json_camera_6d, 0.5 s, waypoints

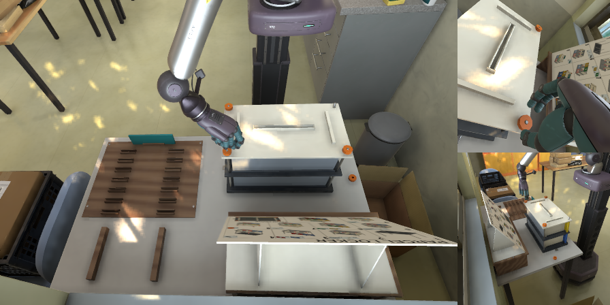R -8 -32 795, 6 57 82, 96 19 -20, 36, tips 14 21 124, 24 72 125, 7 72 125, -10 40 66, -22 39 59. Base. Camera 917, -6 -57 -82
{"arm": {"position": [-0.008, -0.032, 0.795], "rotation": [0.268, -0.798, 0.540, 0.962, 0.188, -0.199], "gripper": 0.036, "thumb": [0.014, 0.021, 0.124], "index": [0.024, 0.072, 0.125], "middle": [0.007, 0.072, 0.125], "ring": [-0.010, 0.040, 0.066], "little": [-0.022, 0.039, 0.059]}, "base": [0.000, 0.000, 0.000]}

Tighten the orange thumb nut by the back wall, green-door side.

{"arm": {"position": [-0.008, -0.005, 0.818], "rotation": [-0.126, -0.809, 0.574, 0.990, -0.137, 0.025], "gripper": 0.036, "thumb": [0.014, 0.021, 0.124], "index": [0.024, 0.073, 0.125], "middle": [0.007, 0.072, 0.125], "ring": [-0.010, 0.041, 0.066], "little": [-0.021, 0.039, 0.059]}, "base": [0.000, 0.000, 0.000]}
